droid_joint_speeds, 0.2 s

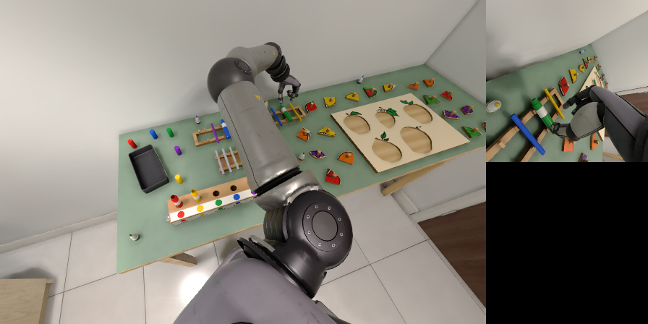R joints 106 18 -64 66 25 -54 55, 360 -608 85, -14 12 -98, -45 -89 -5, 19, tips 13 17 104, 13 61 105, 6 37 62, -9 34 55. Torso joints 681. Base. Head -48 58. Camera 97 -54 578, 35 -39 -85, -75 -66 0

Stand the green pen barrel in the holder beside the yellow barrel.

[-0.10, 0.05, 0.02, -0.12, -0.01, -0.03, 0.11, 0.76, 0.000, 0.000, 0.000, 0.000, 0.000, 0.000, 0.000, 0.000, 0.000, 0.000, 0.000, 0.000, 0.000, 0.000, 0.000, 0.00, 0.00, 0.00]
